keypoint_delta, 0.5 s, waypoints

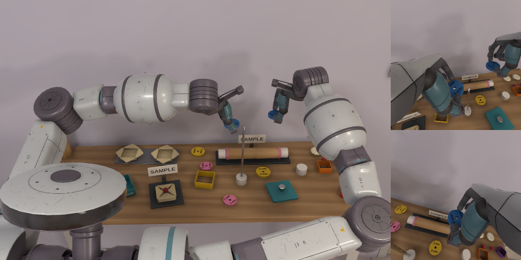R 265 767 1127, -26 96 5, 12 -1 99, 27, tips 25 25 134, 25 91 136, 9 55 80. L 100 737 1036, 42 91 7, 15 0 -99, 28, tips 24 -25 135, 25 -90 135, 9 -56 79. Camera 1015, -2 59 81, 100 3 0

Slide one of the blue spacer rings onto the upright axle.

R500500500503500515499501485t501523492i504477490m500500500 L540506505498501516503501486t502476492i504523490m500500500
